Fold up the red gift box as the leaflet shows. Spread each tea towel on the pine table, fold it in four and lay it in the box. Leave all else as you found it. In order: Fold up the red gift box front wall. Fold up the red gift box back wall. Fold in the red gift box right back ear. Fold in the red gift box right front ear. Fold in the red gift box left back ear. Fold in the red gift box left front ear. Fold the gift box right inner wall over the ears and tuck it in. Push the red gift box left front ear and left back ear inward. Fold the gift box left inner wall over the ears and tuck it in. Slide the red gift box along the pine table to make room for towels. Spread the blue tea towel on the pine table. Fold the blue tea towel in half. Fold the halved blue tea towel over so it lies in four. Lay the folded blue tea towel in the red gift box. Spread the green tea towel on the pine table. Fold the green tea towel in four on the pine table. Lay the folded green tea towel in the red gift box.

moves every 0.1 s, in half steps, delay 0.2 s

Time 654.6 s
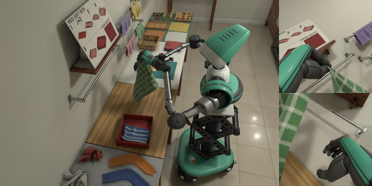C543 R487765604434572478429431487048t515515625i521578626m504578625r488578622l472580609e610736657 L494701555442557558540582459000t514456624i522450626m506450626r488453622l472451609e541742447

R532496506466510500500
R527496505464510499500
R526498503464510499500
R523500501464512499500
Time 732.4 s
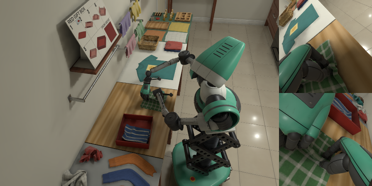C543 R499820574500600500472500404000t516537625i521552626m508551626r487547621l473549610e581748617 L531821567500600500474500403000t515464625i522450626m505450626r488452623l473451609e539762463

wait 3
R501494498 L500496497
R501482498 L500484497
R500468500m497486493 L500470500
R500458500 L500458500
R501452498 L500452500
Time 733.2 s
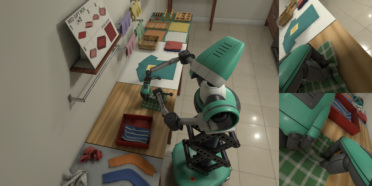C543 R500817574500600500472500404000t516537625i521552626m508551626r487547621l473549610e582746618 L531818566500600500474500403000t515464625i522450626m505450626r488452623l473451609e539761462

R501448498500498497500t506546473 L500450500
R500444500 L500448500
R497444497 L498446499r500501499e488470498
R495444496 L498444499e484458497
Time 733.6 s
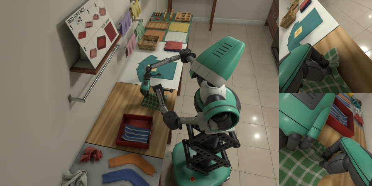C543 R500806574500600500473500404000t516538625i521552626m508551626r487547621l473549610e583743619 L530807566500600500474500403000t515464625i522450626m505450626r488452622l473451609e537757462

R495444496 L497446497e484454497
R495450496 L497450497e487462497
R492454494 L494452495e488462495
R489462488500498500500 L492458491500498500500e486460491
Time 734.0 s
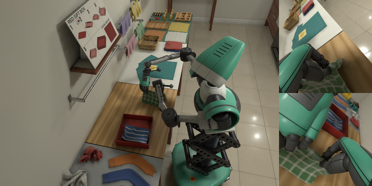C543 R499794573501600500473500404000t516538625i521552626m508551626r487547621l473549610e583741619 L530796566500600500474500403000t515464625i522450626m505450626r487452622l473451609e533749461

R486466480500496500500 L488464487500496500500e489466485
R479468469500496500500 L482468477
R471468463 L477468468500498500500
R468474457500498500500 L471472460500496500500e486472464
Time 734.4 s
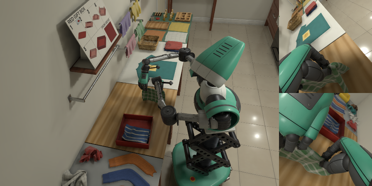C543 R496787569501600500475500403000t516538625i521552626m508551626r487547621l473549610e578742618 L527788563500600500476500403000t515464625i522450626m505450626r487452622l473451609e531742458

R466478453500496500500 L468476457e487468460
R468486455 L468482457498496499500e490480463
R468492457502498501500 L468488457e494494464
R469496459500496503500 L468494460500498500500
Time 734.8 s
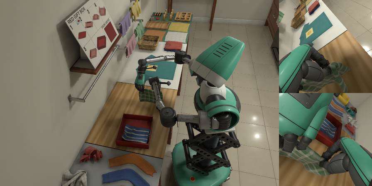C543 R489782560501600500477500403000t516538625i521552626m508551626r487547621l473549610e569745613 L521783554500600500478500402000t515464625i522450626m505450626r487452622l473451609e529737449

R469498459 L470498461500498500500
R469502459500498500500 L471502463500496500500
R468500460500496500500 L468500463
R467498462 L467500462500496500500
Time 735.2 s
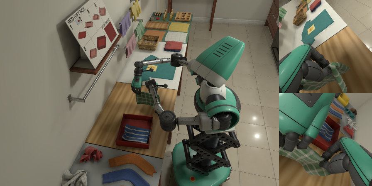C543 R483782551501600500479500402000t516538625i521552626m508551626r487547621l473549610e560748607 L515782546500600500480500402000t515464625i522450626m505450626r487452622l473451609e528738442

R468500460e462498471 L467500462
R467500459500498500500 L468500460498496499500
R467498459499496502500 L467498462
R470500461 L470498464500498500500
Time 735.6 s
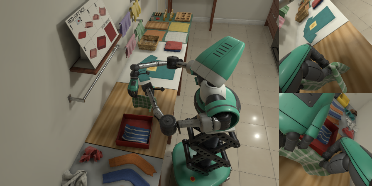C543 R476782542501600500481500402000t516538625i521552626m508551626r487547621l473549610e552748600 L508782538500600500483500402000t515464625i522450626m505450626r487452622l473451609e528739436

R473500467502498501500 L472500468500498500500
R479498475502498501500 L479500475
R484498481 L484500481499498502500e499492489
R492500491
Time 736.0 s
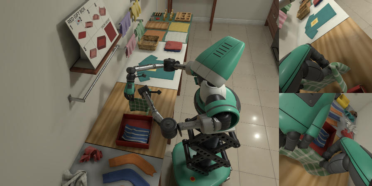C543 R470782535501600500483500401000t516538625i521552626m508551626r487547621l473549610e546748594 L502782531500600500484500401000t515464625i522450626m505450626r487452622l473451609e528739432

hold
L500498500
hold
hold
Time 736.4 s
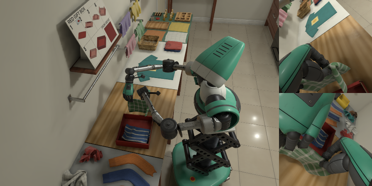C543 R469782534500600500483500401000t516538625i521552626m508551626r487547621l473549610e545748592 L501782530500600500485500401000t515464625i522450626m505450626r487452622l473451609e528738431

hold
hold
hold
hold
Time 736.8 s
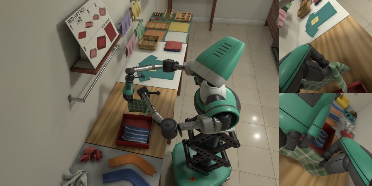C543 R469782534500600500483500401000t516538625i521552626m508551626r487547621l473549610e545748593 L501782530500600500485500401000t515464625i522450626m505450626r487452622l473451609e528738431

hold
hold
hold
hold
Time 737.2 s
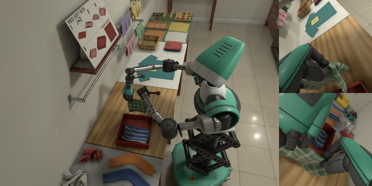C543 R469782534500600500483500401000t516538625i521552626m508551626r487547621l473549610e545749593 L501782530500600500485500401000t515464625i522450626m505450626r487452622l473451609e528738431

hold
hold
hold
hold
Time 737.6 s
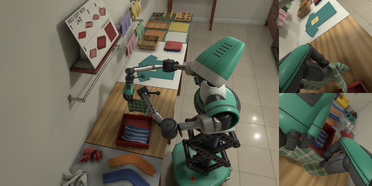C543 R469782534500600500483500401000t516538625i521552626m508551626r487547621l473549610e545748593 L501782530500600500485500401000t515464625i522450626m505450626r487452622l473451609e528738431

hold
hold
hold
hold
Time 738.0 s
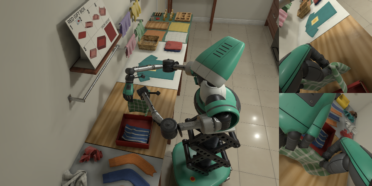C543 R469782534500600500483500401000t516538625i521552626m508551626r487547621l473549610e545748593 L501782530500600500485500401000t515464625i522450626m505450626r487452622l473451609e528738431

hold
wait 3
R501500511 L502500513
R502502523 L503502524
R503508531 L504508529
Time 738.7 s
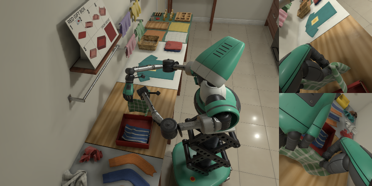C543 R469782535500600500483500401000t516538625i521552626m508551626r487547621l473549610e545749593 L501782531500600500485500401000t515464625i522450626m505450626r487452622l473451609e528738432

R505514531 L504516529
R505526522 L505526522
R502534510 L502534510
R498532487 L498534487
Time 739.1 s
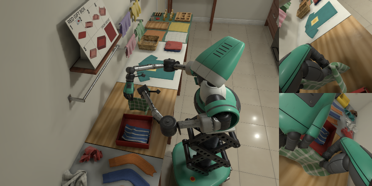C543 R470785541500600500483500401000t516538625i521552626m508551626r487547621l473549610e547750595 L501786537500600499484499401000t515464625i522450626m505450626r487452622l473451609e528740437

R495524469 L493524468
R492514457 L492514457
R492506454e482498477 L493506452e502500460
R492502454e482496477 L493502452e504496459
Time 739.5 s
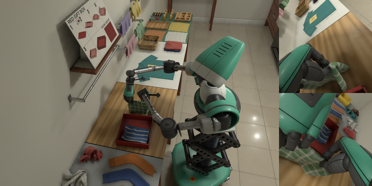C543 R469791536500600500483500401000t516538625i521552626m508551626r487547621l473549610e546752592 L500791532500600500485500401000t515464625i522450626m505450626r487452622l473451609e529743433

R493500455e482498477 L492500454
R493502455 L493502455
R491502455 L492502457
R492504454 L491504455
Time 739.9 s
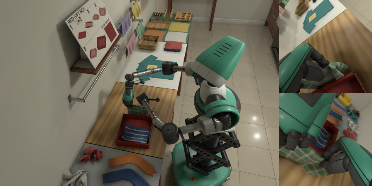C543 R468791526500600500483500401000t516538625i521552626m508551626r487547621l473549610e543752588 L499792522499600500485500401000t515464625i522450626m505450626r487452622l473451609e530743424

R492506454 L492508454
R492508457 L493510455
R492512457 L492510457
R494514458 L494512458
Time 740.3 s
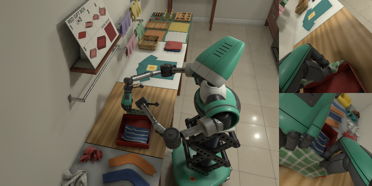C543 R466793516501600500483500401000t516538625i521552626m508551626r487547621l473549610e539752581 L497793512500600500485500401000t515464625i522450626m505450626r487452622l473451609e532744417

R494516458 L494516458
R492518459 L494520458e510502472
R492520459 L492522459
R494522461 L493522462
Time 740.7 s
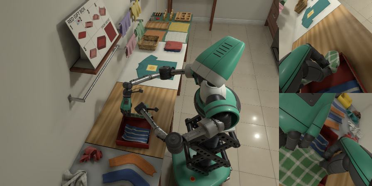C543 R464796507501600500483500401000t516538625i521552626m508551626r487547621l473549610e537754575 L496797504500600500485500401000t515464625i522450626m505450626r487452622l473451609e535746411

R494524464 L493524462
R493526465 L493526462
R494528464 L494528464
R496528465 L494528464
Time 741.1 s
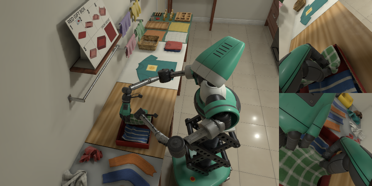C543 R463801499501600500483500401000t516538625i521552626m508551626r487547621l473549610e535755568 L494802496500600500484500401000t515464625i522450626m505450626r487452622l473451609e537748406

R494528466 L496528465
R493530468e493500468 L494530466
R495530469 L495530469
R495526472 L495530472
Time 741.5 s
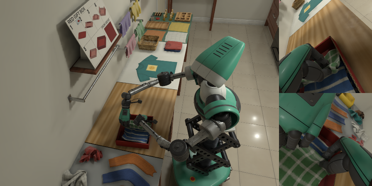C543 R462808492501600500483500401000t516538625i521552626m508551626r487547621l473549610e533757561 L493808488500600500484500401000t515464625i522450626m505450626r487452622l473451609e540751402

R495524475 L497524476
R497520482 L498520480
R498514487 L499514486
R500508494 L499508492
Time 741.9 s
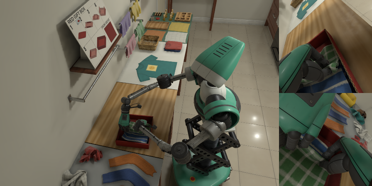C543 R461813487501600500483500401000t516538625i521553626m508551626r487547621l473549610e533757554 L492813483500600500485500401000t515464625i522450626m505450626r487452622l473451609e542753400

hold
R500500500
hold
hold
Rt505545474 Lt507454474i496526486
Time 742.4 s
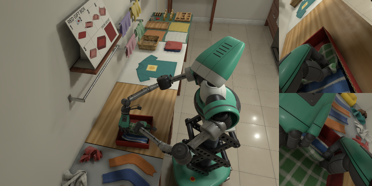C543 R461814486500600500483500401000t516538625i521553626m508551626r487547621l473549610e533757553 L492815482500600500485500401000t515464625i522450626m505450626r487452622l473451609e542753400

Rt503532484i498483492m497493495r500506501l498505500 Lt505466483i497516492m500506495r500495500l498495501
Rt500506496i499503498m497506498r500512501l497518501 Lt502492496i499496499m499491499r500489500l498484501
Rt499487499i499516500m498515499r500521501l499525500 Lt500512499i499483500m499486499r499479500l500478500
Rt499483500i499519499m499514499r500515500l501518500 Lt500516500i497480500m499482500r500485500
Rt499481501i499518499m499516500r501509499l502508499 Lt500519501i498481499m500485500r501491499l501491499
Rt499492500i500507499m499508500r500506499l501502499 Lt500508500i499492499m500492500r501495500l501496499
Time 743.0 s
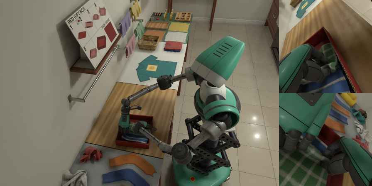C543 R461814486500600500483500401011t516535623i521561626m505561625r487563622l471568610e533757553 L492815482500600500484500401011t515466623i522440626m504439625r487437622l471433610e542753400

Rt500498500i500501500 Li500499500m500498500r500496500
Ri500498501m500500501 Lt500499500
hold
Rt500501500i500499500 Lt500495500r500504500l500504500
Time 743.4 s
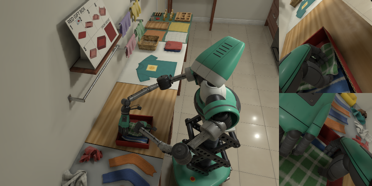C543 R461814486500600500483500401035t515522624i521572625m504571625r487571621l472573609e533757553 L492815482500600500485500401035t515478624i521428625m504428625r488429622l473427609e542753400

Lt500490499i500503499m500501500
Lt501487498i500504499m500503500
Lt500492499r500502500l500502500
Lt500498500r500502500l500502500
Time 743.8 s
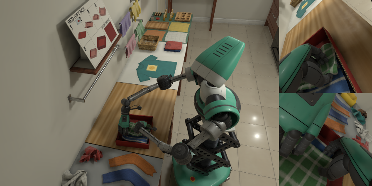C543 R461814486500600500483500401034t515522624i521571625m504571626r487571621l472573609e533757553 L492815482500600500485500401027t515472624i521431625m504429625r487432622l473430609e542753400

R500498494 L500498494t499511502i500497501m500498501r500496500l500496500
R499498486 L498498487
R497496479 L497496479m500498500e503490490
R495494475 L496494473t500503500
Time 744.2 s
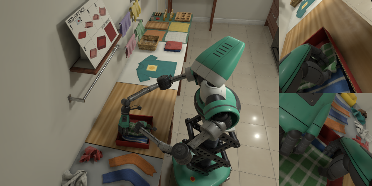C543 R461814485500600500483500401034t515523624i521571625m504571626r487571621l472573609e533757552 L492814481500600500485500401026t515472624i521431625m504430625r487432622l473430609e543753399

R493490471 L495492472
R495490469 L495490469
R495486472 L495486472
R497482476 L497482476
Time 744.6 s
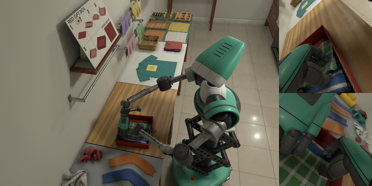C543 R460813480501600500483500401034t515523624i521571625m504571626r487571621l472573609e532755545 L491813476500600500485500401033t515477624i521430626m504429625r487429622l473427609e544751396

R496476483 L497476485
R498472490 L498472490
R500468494 L500468494
R500464497 L501466498
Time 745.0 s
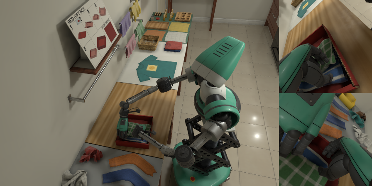C543 R459809475500600500483500401034t515523624i521571625m504571626r487571621l472573609e531752541 L490809471500600500485500401033t515477624i521430626m504429625r487429622l473427609e545750394

R500464500 L500464500
R500466503 L500466503
R502468504 L502468504
R500468506 L500468506
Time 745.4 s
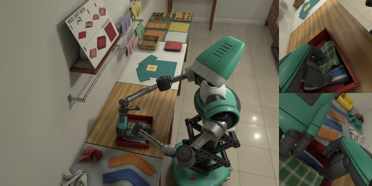C543 R459802475500600500483500401034t515523624i521571625m504571626r487571621l472573609e531750543 L490802471500600500485500401033t515477624i521430626m504429625r487429622l473427609e545747393

R502468507 L502468507e494482500
R504468508 L502468510
R502472510 L502472510
R502476510 L502474510
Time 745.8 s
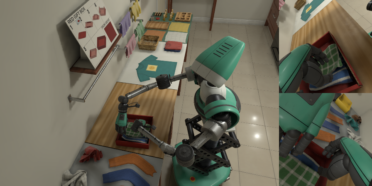C543 R459795476500600500483500401034t515523624i521571625m504571626r487571621l472573609e530748546 L490796472500600500485500401033t515477624i521430626m504429625r487429622l473427609e545744393

R501480508 L502480510
R502484507 L502484507
hold
hold
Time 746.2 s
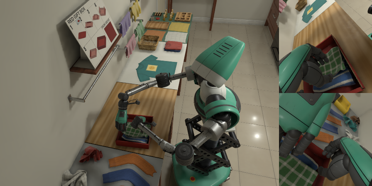C543 R459790478500600500483500401034t515523624i521571625m504571626r487571621l472573609e530747549 L491791474500600500485500401033t515477624i521430626m504429625r487429622l473427609e544743394

L500500500
hold
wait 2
R506492515497502500500t500494500i500506500m500506500r500506500l500506500e501500530 L504494495501496498500t500505500i500495500m500495500r500495500l500495500
R511484533493502502500t500489500i500511500m500511500r500512500l500512500 L508488491503492500500t500511500i500489500m500489500r500489500l500492500
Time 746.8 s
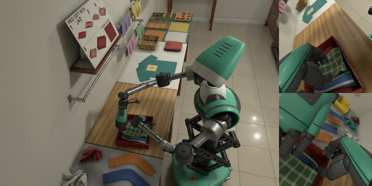C543 R460790478500600500483500401034t515523624i521571625m504571626r487571621l472573609e530747549 L490790474500600500485500401033t515477624i521430626m504429625r487429622l473427609e544743394

R517476551490504502500t500484500i500516500m500516500r501515500l500516500 L512482486506488500500t500516500i500484500m500485500r500486500l500484500
R524472559489506501500t500482500i500517500m500517500r500518500l501516498 L514480483507486501500t500518500i500482500m500483500r500484500l499483498
R529472569487508502500t500481500i500518500m500518500r500516500l501514496 L517478480508486499500t500518500i500482500m500482500r500482500l499484496
R530474573487508502500t500482499i500515500m500518499r500515500l501511495 L518478479508484499500t500518499i500483499m500482500r500481500l500487494
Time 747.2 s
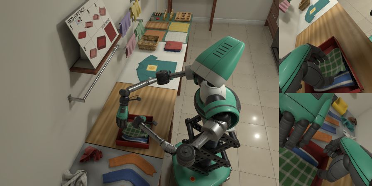C543 R462786485499600495481495402059t515510624i521584625m504584626r488584621l472588609e532750564 L492788472500600503491503400058t515489625i521417626m504417625r487417622l473413610e548742389

R532478574486508501500t500486498i500510499m500514499r500513500l500508496 L519480477508484499500t501514498i500487498m500485500r500488499
R535482574486508501500i500507499r500509500l499507496e547512584 L519480477508482499500r500491499l500492496
R538488573487508502500m500503500r500505500e551510582 L519482477508482499500
R539490572487508502500t500499500e558508577 L521484478509484502500
